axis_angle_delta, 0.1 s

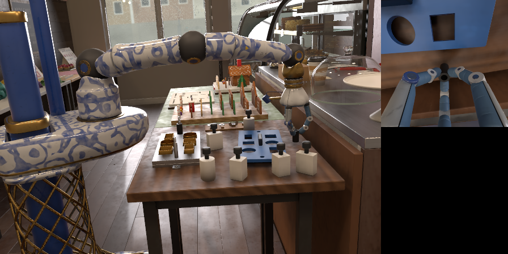R 633 -313 46, 4 -2 -100, 94 35 3, 16, tips 0 -16 146, 13 8 146, -14 8 146. Base. Camera -184 -1176 411, 42 86 -27, 89 -46 -7

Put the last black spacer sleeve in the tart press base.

position: -2.5 0.5 2.7; rotation: 0.80 -0.10 0.60 0.1; gripper: 0.1; thumb: 0.0 1.0 -0.5; index: -1.3 -0.8 -0.8; middle: 1.3 -0.7 -0.7
base: 0.0 0.0 0.0
